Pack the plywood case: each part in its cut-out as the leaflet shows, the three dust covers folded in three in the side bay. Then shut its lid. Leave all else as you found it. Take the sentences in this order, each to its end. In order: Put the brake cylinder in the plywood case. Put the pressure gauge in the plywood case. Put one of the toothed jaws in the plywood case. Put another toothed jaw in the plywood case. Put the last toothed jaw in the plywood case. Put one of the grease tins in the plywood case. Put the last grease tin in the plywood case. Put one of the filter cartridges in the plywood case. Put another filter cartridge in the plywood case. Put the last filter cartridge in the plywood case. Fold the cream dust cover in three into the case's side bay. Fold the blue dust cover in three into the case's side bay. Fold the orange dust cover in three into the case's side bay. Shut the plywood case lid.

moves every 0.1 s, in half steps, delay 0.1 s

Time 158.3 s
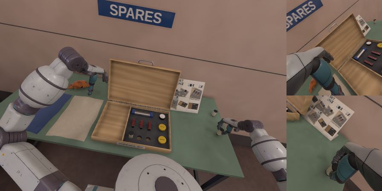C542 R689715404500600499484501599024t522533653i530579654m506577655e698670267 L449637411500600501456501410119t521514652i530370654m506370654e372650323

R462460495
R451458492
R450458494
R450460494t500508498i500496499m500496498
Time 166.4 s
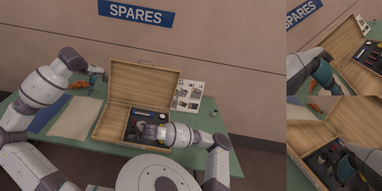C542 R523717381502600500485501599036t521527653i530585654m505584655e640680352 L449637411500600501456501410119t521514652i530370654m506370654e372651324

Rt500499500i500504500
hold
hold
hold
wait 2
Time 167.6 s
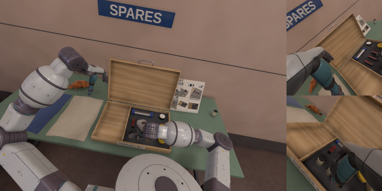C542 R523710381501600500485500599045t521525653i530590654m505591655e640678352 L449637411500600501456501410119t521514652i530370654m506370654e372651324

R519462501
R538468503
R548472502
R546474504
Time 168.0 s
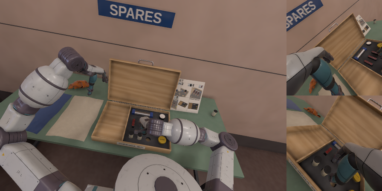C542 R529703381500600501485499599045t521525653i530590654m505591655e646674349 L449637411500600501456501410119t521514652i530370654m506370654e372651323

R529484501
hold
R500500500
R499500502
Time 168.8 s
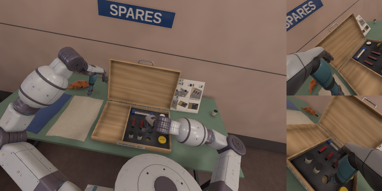C542 R538701384500600500485500599049t521523653i530593654m505593654e652673345 L448637411500600501456501410119t521514652i530370654m506370654e372651323

R600498533499504502500e573498429
R599500534500504500500e568500430
R596500535500504500500e562500431
R596500535500506500500e555500434
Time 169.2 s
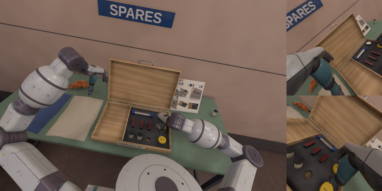C542 R559701391500600500488500599053t521521653i530595654m505595654e668673331 L449637411500600501456501410119t521514652i530370654m506370654e372651323

R599500534e550498435
R597502533500504500500e546498437
R597500533500504500500e538496441
R597498533500504500500e534496443
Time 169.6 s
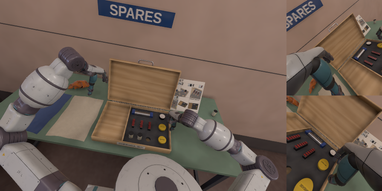C542 R579701398500600499491501600053t521521653i530595654m505595654e678672317 L449637411500600501456501410119t521514652i530370654m506370654e372651324

R599500534503504500500e534496443
R599500534502506501500e526496450
R597500533500506500500e522496456
R596498535e519494460
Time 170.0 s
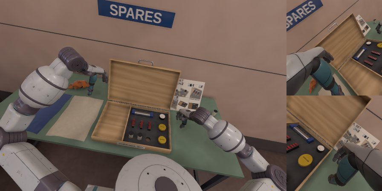C542 R600701406499600500494500600053t521521653i530595654m505595654e685672305 L449637411500600501456501410119t521514652i530370654m506370654e372651323

R597502533501504498500
R597500533
R597500533500504500500
R597500533500506500500
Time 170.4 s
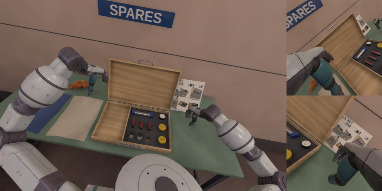C542 R620701413500600499496501600053t521521653i530595654m505595654e689671298 L449637411500600501456501410119t521514652i530370654m506370654e372650323

R599500534e508494481
R596500535501504498500e507492487
R596498535501504498500e504494491
R597498533503504500500
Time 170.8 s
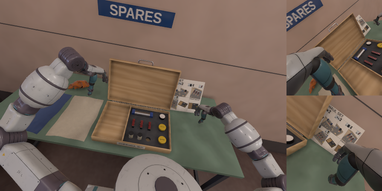C542 R641701421500600499500501600053t521521653i530595654m505595654e691670294 L449637411500600501456501410119t521514652i530370654m506370654e372651324

R600500533503506500500
R597502533500506500500
R596500535500504500500
R596502535501504498500e495498514
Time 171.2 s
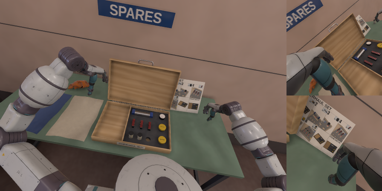C542 R662701428499600499503501600053t521521653i530595654m505595654e691670294 L449637411500600501456501410119t521514652i530370654m506370654e372651323

R595500536501504498500e493492520
R580502553501504498500
R563504573501506498500
R555508584501506498500
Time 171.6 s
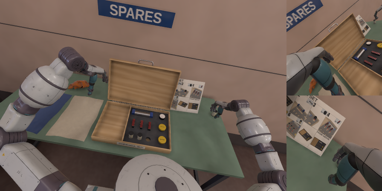C542 R680702437499600499506501600053t521521653i530595654m505595654e689670299 L449636410500600502456501410119t521514652i530370654m506370654e372651324

R554508586501506498500
R554506586
R551506579502504497500e444484585
R538512550
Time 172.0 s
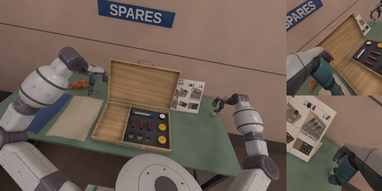C542 R692704455498600498509502600053t521521653i530595654m505595654e678670318 L449637411500600501456501410119t521514652i530370654m506370654e372651324

R527516517
R523522499502502497500
R520520497
R511516498
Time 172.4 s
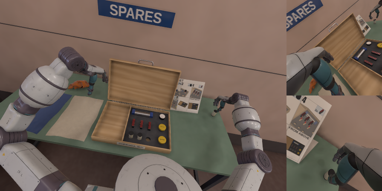C542 R698707459499600499510501599053t521521653i530595654m505595654e673669325 L449637411500600501456501410119t521514652i530370654m506370654e372651324

hold
R499500502
hold
R501502498
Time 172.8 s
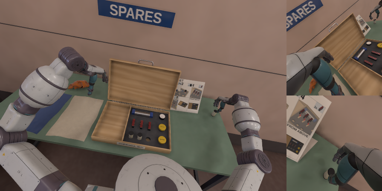C542 R699709459500600500510500599053t521521653i530595654m505595654e673670324 L449637411500600501456501410119t521514652i530370654m506370654e372651324

R502516497
R504530495
R502534497
R501532498
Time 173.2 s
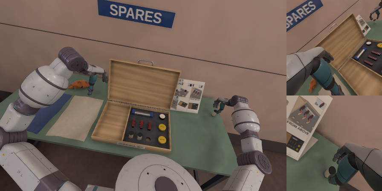C542 R699713458500600500510500599053t521521653i530595654m505595654e674671324 L449637411500600501456501410119t521514652i530370654m506370654e372651324

R500530500
R500528500
R499518502
hold
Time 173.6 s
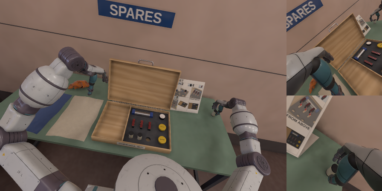C542 R699719458500600500510501599053t521521653i530595654m505595654e674675323 L449637411500600501456501410119t521514652i530370654m506370654e372651324

hold
hold
Rt500505500i500497500m500497500
Rt500507500i500495500m500496500
Rm500496500
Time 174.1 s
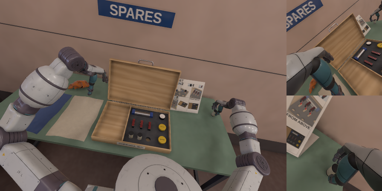C542 R699719459500600500510500599047t521525653i530593654m505593654e674675323 L449637411500600501456501410119t521514652i530370654m506370654e372651324

Rt500505500i500496500m500496500
Rt500504500i500496500m500496500
Rt500504500i500496500m500496500
Rt500504500i500496500m500496500
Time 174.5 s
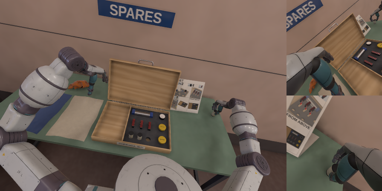C542 R699719459500600500510500599037t521530653i530588654m505588654e674675323 L449637411500600501456501410119t521514652i530370654m506370654e372651324

Rt500504500i500496500m500496500
Rt500504500i500496500m500496500
Rt500504500i500496500m500496500
Rt500504500i500496500m500496500
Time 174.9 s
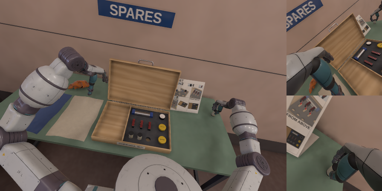C542 R699719459500600500510500599027t522535653i530583654m505583654e674675323 L449637411500600501456501410119t521514652i530370654m506370654e372651324

Rt500501500i500496500m500496500
Rt500499499i500495500m500501500
Rt500504499i500499500m501500500
Rt500510498i500498499m500499500
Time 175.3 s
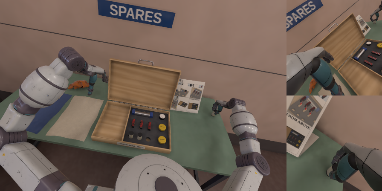C542 R699719459500600500510500599026t522534653i530579655m505582654e674675323 L449637411500600501456501410119t521514652i530370654m506370654e372651324

Rt501511498m500498499
Rt500507499
Ri499496499m500497499
hold
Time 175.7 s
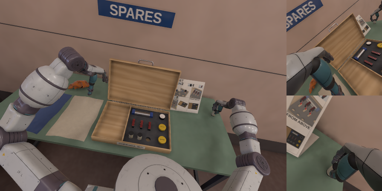C542 R699719459500600500510500599024t522537653i530581654m505583654e674675323 L449637411500600501456501410119t521514652i530370654m506370654e372651324

hold
R498490499t501507498
R498478499
R498470499
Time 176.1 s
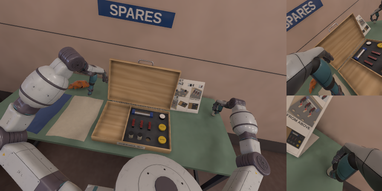C542 R699718458500600500510500599023t522537653i530580654m505582654e674675323 L449637411500600501456501410119t521514652i530370654m506370654e372651324

R495470496
R488470486e515484483
R479468475
R475466467
